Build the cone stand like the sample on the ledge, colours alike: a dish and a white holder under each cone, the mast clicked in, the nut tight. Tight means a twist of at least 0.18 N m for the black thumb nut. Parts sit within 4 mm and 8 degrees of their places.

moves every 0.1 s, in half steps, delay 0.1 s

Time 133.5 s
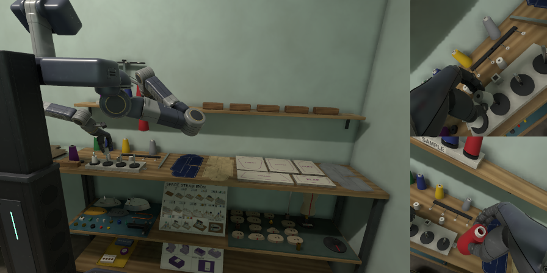C516 R420549520475597503514500599031t515522624i523568625m506569625r489543556l478542551e486545463 L359602532500600502472502404020t516471624i524436625m507437625r490458556l478458551e274539516

hold
L500502498
L502512496
L506526494
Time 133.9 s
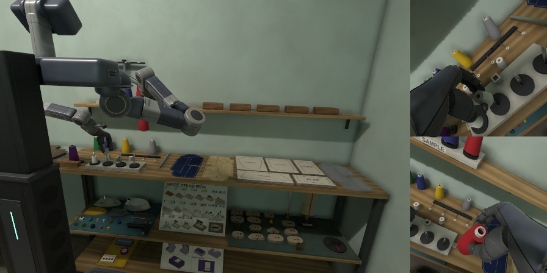C516 R420549520475597503514500599031t515522624i523568625m506569625r489543556l478542551e486545463 L359602532500600502472502404020t516471624i524436625m507437625r490458556l478458551e274539516

L504544496e510522500
L502556496e510526498
L500550498e508524496
Ri499485496m499483492 L498536498
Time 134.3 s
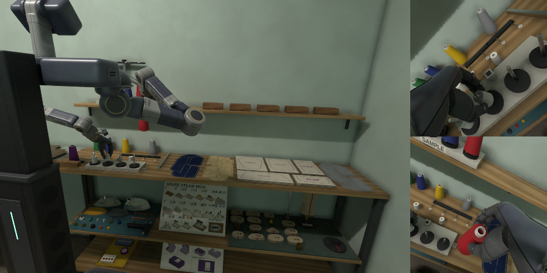C516 R420549520475597503514500599031t515522624i523568625m506569625r489543556l478542551e486545463 L360613532500600502472502404020t516471624i524436625m507437625r490458556l478458551e276544516

L498518498
hold
hold
hold
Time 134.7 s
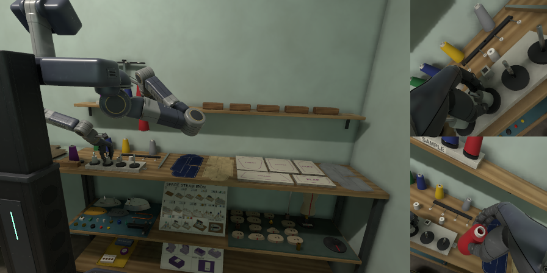C516 R420549520475597503514500599031t515522624i525567625m506569625r489543556l478542551e486545463 L360616532501600502472502404020t516471624i524436625m507437625r490458556l478458551e276547515

hold
Lt501484496i499508498m499508497
L498502498t499500500i500501500m500501500
L498500498t500501500i500498500m500498500
